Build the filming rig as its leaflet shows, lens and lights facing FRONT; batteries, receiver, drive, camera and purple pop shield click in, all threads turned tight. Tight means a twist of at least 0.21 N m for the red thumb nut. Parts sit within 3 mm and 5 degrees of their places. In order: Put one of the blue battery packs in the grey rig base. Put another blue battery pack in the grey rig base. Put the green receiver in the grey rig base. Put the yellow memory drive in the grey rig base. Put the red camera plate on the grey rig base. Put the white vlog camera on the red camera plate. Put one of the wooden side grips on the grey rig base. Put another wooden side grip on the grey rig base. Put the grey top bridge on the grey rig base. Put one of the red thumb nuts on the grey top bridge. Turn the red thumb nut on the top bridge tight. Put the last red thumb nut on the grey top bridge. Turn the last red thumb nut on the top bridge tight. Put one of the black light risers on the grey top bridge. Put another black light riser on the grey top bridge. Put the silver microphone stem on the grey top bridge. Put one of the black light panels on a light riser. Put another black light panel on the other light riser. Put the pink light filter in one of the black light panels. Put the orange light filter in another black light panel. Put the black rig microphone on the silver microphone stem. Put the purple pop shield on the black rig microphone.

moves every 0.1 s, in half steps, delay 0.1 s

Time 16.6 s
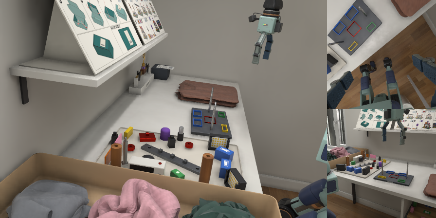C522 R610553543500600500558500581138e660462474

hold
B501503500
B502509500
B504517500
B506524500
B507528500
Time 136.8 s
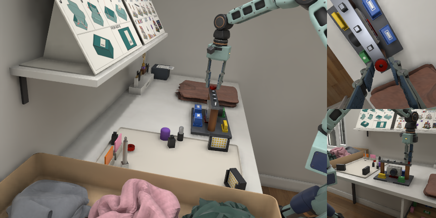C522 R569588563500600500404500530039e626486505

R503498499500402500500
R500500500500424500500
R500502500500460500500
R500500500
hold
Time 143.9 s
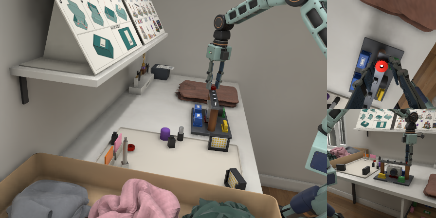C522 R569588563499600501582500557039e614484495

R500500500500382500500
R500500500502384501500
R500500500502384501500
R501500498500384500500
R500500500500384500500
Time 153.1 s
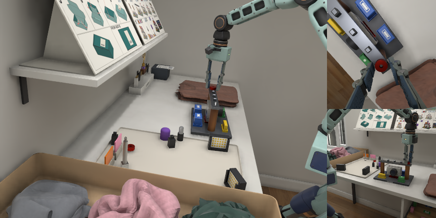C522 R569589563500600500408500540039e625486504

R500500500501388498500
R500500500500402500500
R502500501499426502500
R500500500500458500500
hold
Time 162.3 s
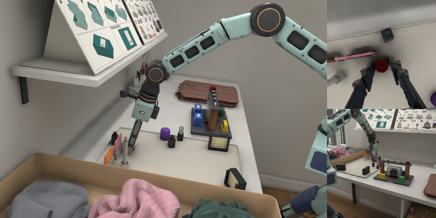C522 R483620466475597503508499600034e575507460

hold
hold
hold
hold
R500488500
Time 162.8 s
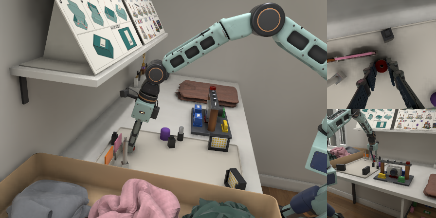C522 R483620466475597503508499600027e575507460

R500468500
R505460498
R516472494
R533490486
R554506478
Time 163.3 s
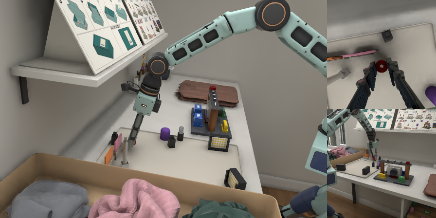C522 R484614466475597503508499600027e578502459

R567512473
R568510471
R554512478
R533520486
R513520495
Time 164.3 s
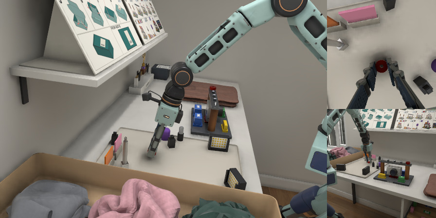C522 R502619459475597503508499600027e584492455

R501508498499502506500
R502508501
R500508500
R500506500
R500500500
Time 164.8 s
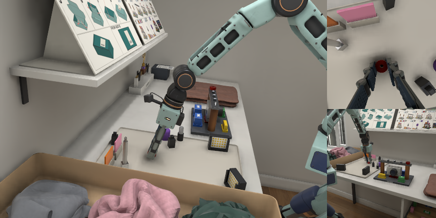C522 R502620459473596503509500600027e584492455

hold
hold
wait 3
R500500500500500500519
hold
hold
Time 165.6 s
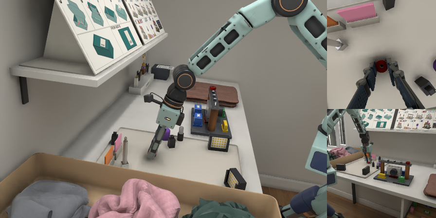C522 R502620459473596503509500600028e584492455

hold
R500496500
R500480500
R500466500501498498500
R500466500500496496500
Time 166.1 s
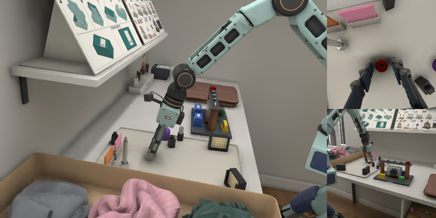C522 R502619459473596503509500600046e585491455

R498474499498492490500
R498486499499484482500
R498496499500476476500
R496498500501474474500
R497496501501476474500
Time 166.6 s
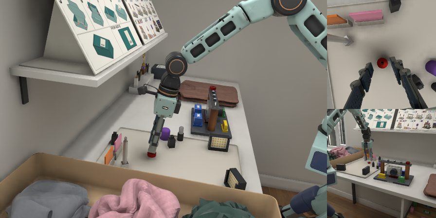C522 R502613458485599500497499600046e584493458

R498502499502482481500
R500510500502490490500
hold
hold
R500500500500500500500
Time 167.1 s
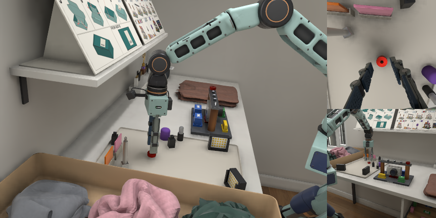C522 R501613458500600500483500599046e578501459

hold
hold
R500508500
R501516503
R501522503
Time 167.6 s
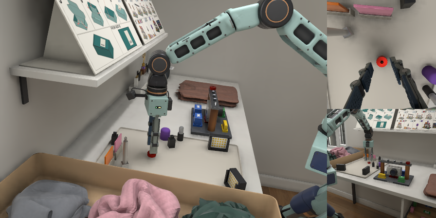C522 R501614458500600500483500598046e578501459

R499524502
R500524500
R500520500
R500512500
hold
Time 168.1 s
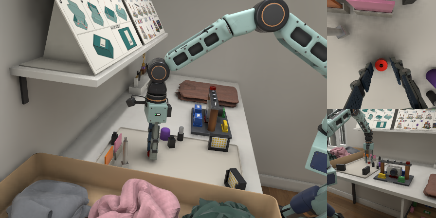C522 R502620459500600500483500598046e576504459

hold
R501500498500500500473
hold
R500500500
hold
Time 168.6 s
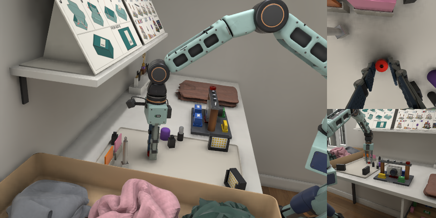C522 R502621459500600500483500598030e576504459

hold
hold
R502496501
R509478509500494500500
R522458521500484500500
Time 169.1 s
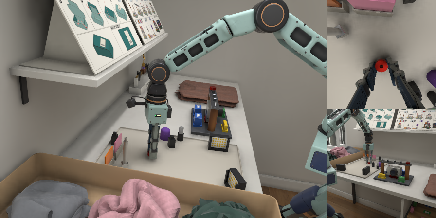C522 R502620459500600500482500598028e576504459

R539446539500472500500
R556444556500460500500
R566444564498456499500
R573446567499454497500
R574452566499454497500
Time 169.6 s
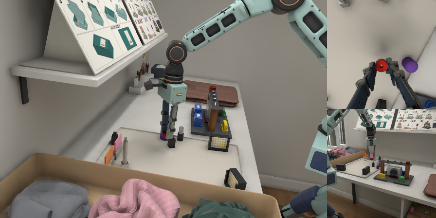C522 R516605473499600500451499587028e589490468

R574454566501454498500
R575456568501456498500
R575458566501456498500
R577460567499456497500
R575460566499456497500
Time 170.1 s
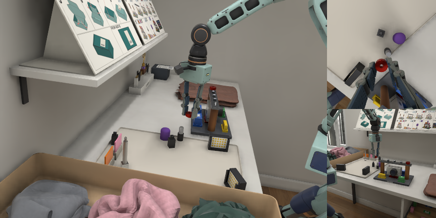C522 R536593491500600500419499559028e608477476

R576460569501456498500
R575462566501458498500
R573466563501458498500
R565474560501462498500
R546492545500472500500
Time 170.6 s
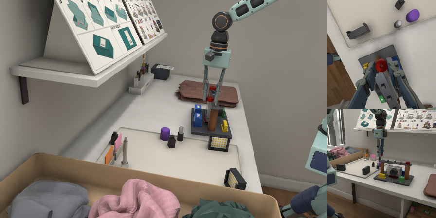C522 R557583509500600500402500522028e626470478

R528508526498484499500
R512510512501492498500
hold
R500500500
hold
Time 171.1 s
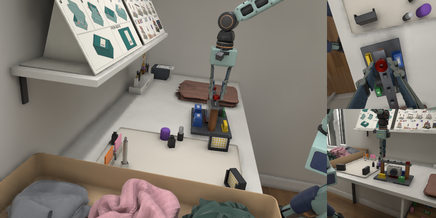C522 R563583514501600500401501511028e630469480

hold
R501504498
R503508497502502501500
R503510497
R503510499
R500512500
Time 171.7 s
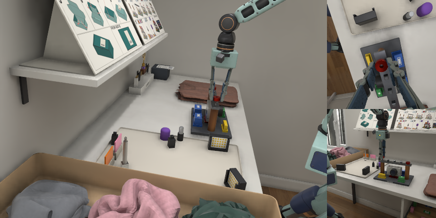C522 R563585514501600501401500512028e630469479

R500512500
R500508500
R500508500
R500508500
R500506500500504500500
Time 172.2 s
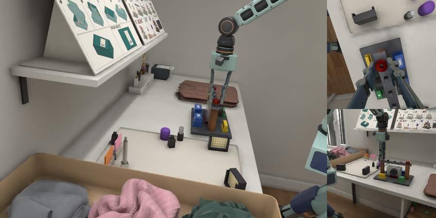C522 R563588514501600501401500512028e629470480

R500502500499528502500
R500500500500558500500
R500502500500584500500
R500502500499604502500
R500502500501610503500
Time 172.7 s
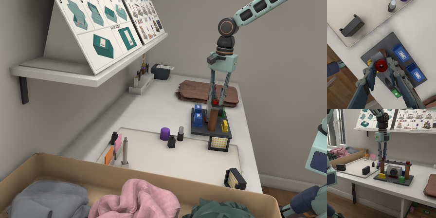C522 R563588514500600501425500567028e627469478

R500500500502612501500
R500500500500612500500
R500500500501612503500
R500500500501614503500
R500500500501612503500
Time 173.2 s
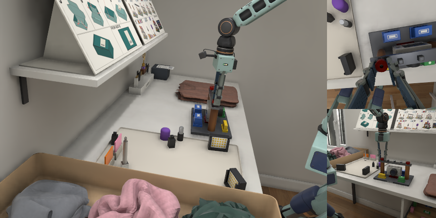C522 R563588514500600501512499599028e624469474

R500500500500612500500
R500500500500614500500
R500500500500612500500
R500500500501612503500
R500500500501612503500
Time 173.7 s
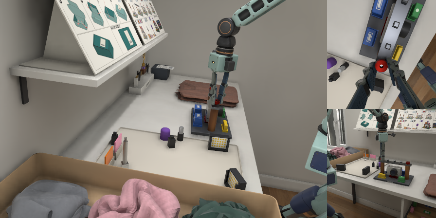C522 R563588514500600501593499538028e621469470

R500500500499614502500
R500500500499610502500
R500500500499610502500
R500500500501612503500
R500500500501612503500
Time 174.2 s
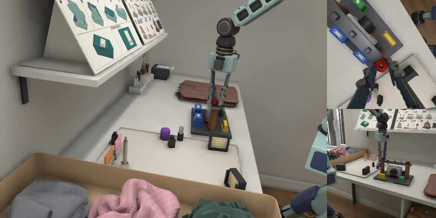C522 R563588514501600501577500437028e618469466

R500500500501612503500
R500500500501608503500
R500500500501592503500
R500500500502572501500
R498500499502542501500
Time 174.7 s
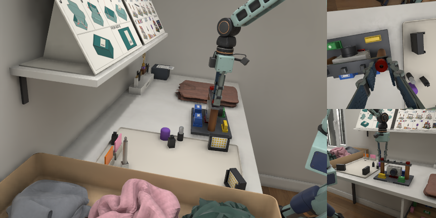C522 R563588514500600501491501400028e615470462

hold
hold
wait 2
R500500500501500498511
R500500500501498498500
R500500500500494500500
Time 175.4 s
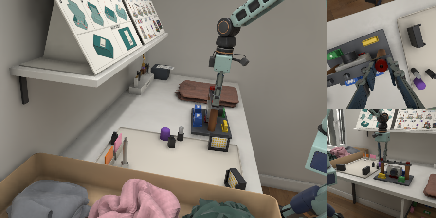C522 R563588514501600501480501402032e614470461

R502498501500484500500
R502498501500464500500
R500500500500440500500
R499500502500414500500
R499500502500396500500
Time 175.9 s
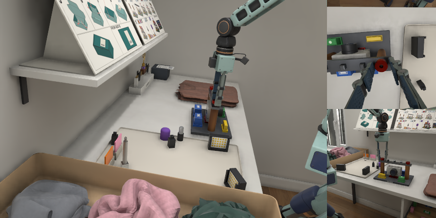C522 R563588514501600501517501401039e615470462

R500500500500390500500
R500500500500384500500
R500500500500386500500
R502500501500386500500
R500500500500388500500
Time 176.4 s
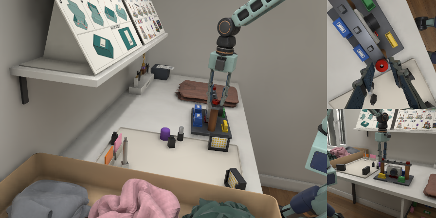C522 R563588514500600501595501467039e619469466

R500500500501386498500
R500500500501386498500
R500500500500386500500
R500500500500388500500
R500500500500388500500
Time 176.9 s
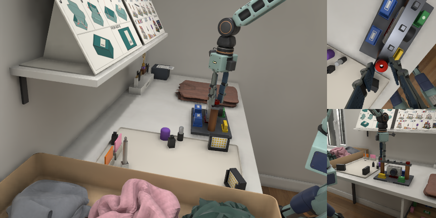C522 R563588514499600501565499576039e622469471

R500500500501386498500
R500500500501386498500
R498500499498386499500
R500500500498386499500
R501500498500386500500
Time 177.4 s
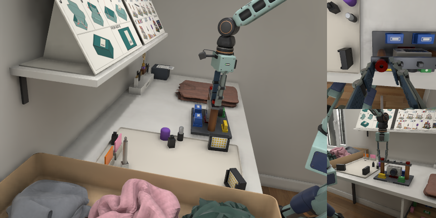C522 R563588514500600500474500597039e624469475

R501500498500384500500
R500500500501386498500
R500500500501386498500
R500500500500388500500
R502500501500386500500
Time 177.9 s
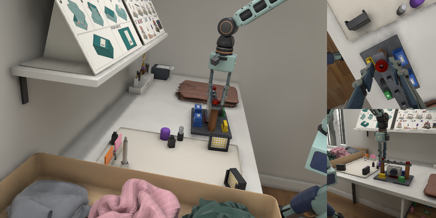C522 R563588514501600501402501521039e627470479

R502500501500386500500
R500500500500388500500e518506528
R500500500500404500500
R502500501500428500500
R501502498500458500500
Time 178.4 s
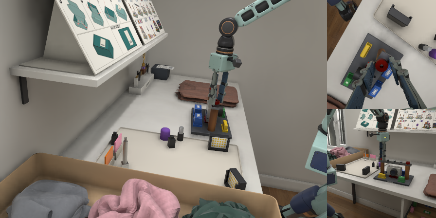C522 R563588514500600501428501430039e631471485

hold
hold
hold
R499498502498502499478
R499498502498506499500
R499500502500528500500
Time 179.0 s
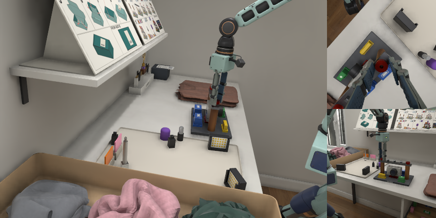C522 R563588514501600501437501423039e632471487

R500500500500556500500
R500500500500584500500
R500500500500602500500
R500500500500612500500
R500500500500612500500
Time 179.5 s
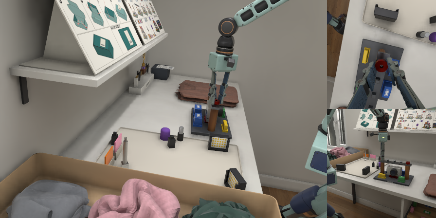C522 R563588514501600500404500472029e630470483

R500500500500612500500
R499500502500612500500
R499500502500612500500
R499500502500612500500
R500500500500610500500
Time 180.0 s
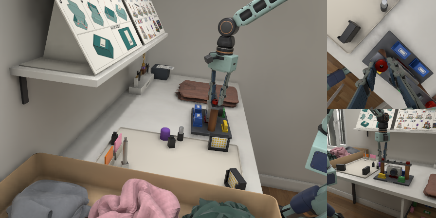C522 R563588514500600500430500571029e626469478

R500500500500612500500
R499500502500612500500
R499500502500610500500
R499500502500614500500
R499500502500614500500
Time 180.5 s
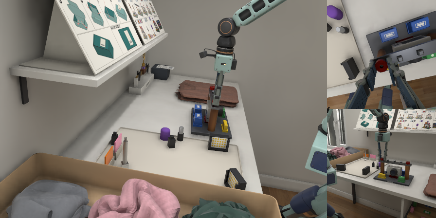C522 R563588514500600500527500596029e623469473

R500500500500612500500
R500500500500610500500
R500500500500610500500
R500500500500612500500
R500500500500612500500
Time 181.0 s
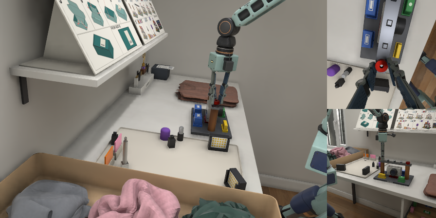C522 R563588514500600501598500522029e620469469

R500500500500610500500
R500500500499612502500
R500500500500612500500
R500500500500614500500
R498500499500612500500
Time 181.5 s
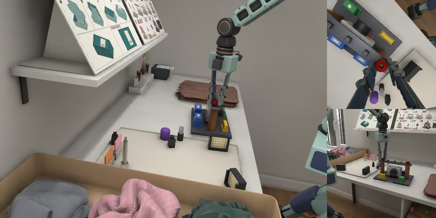C522 R563588514500600500567500425029e617469465

R498500499500612500500
R498500499500608500500
R498500499500592500500
R498500499500572500500
R497500501500538500500
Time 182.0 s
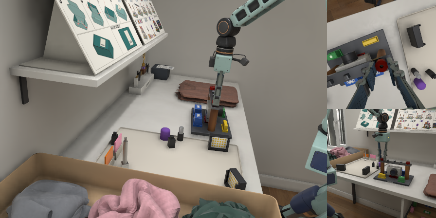C522 R563588514501600500472501404029e613470461

hold
R499500502500502500500
hold
R499500502500500500511
R498500499500498500500
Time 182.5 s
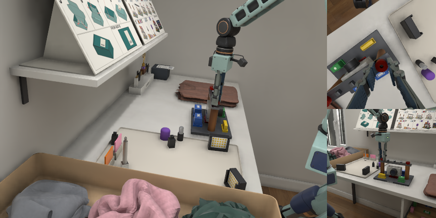C522 R563588514501600500455501411029e613470460

R500500500500496500500
R500498500500492500500
R499498502500484500500
R497498501500464500500
R500500500500442500500
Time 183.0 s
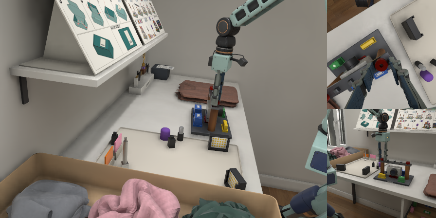C522 R563588514501600500462501408040e613470460

R500500500500416500500
R500500500500398500500
R500500500500392500500
R502500501500390500500
R500500500500390500500
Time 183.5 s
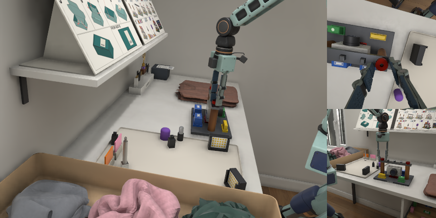C522 R563588514501600501540500409040e616469464

R500500500500390500500
R500500500500390500500
R500500500500390500500
R500500500500390500500
R500500500500390500500
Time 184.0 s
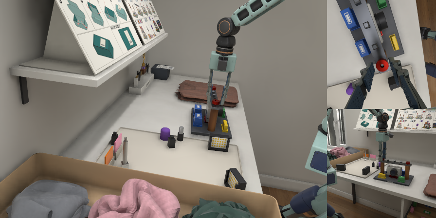C522 R563588514500600501599500490040e619469468

R500500500500388500500
R500500500500390500500
R500500500501390498500
R500500500501390498500
R500500500500388500500
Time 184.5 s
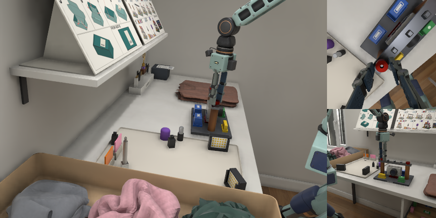C522 R563588514500600501558499581040e622469472

R500500500498390499500
R500500500500390500500
R500500500500390500500
R501500498500390500500
R500502500500390500500
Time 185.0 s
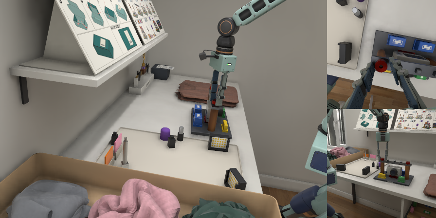C522 R563588514500600500449500586040e626469477

R500500500500390500500
R500500500500390500500
R500500500500390500500
R500500500500388500500e515506524
R502500501500390500500
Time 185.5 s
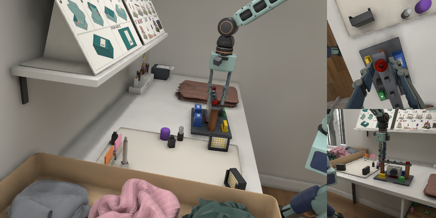C522 R563588514500600500400500508040e628470481

R502500501500394500500
R501500498500410500500
R500500500500430500500
R500500500500460500500
hold
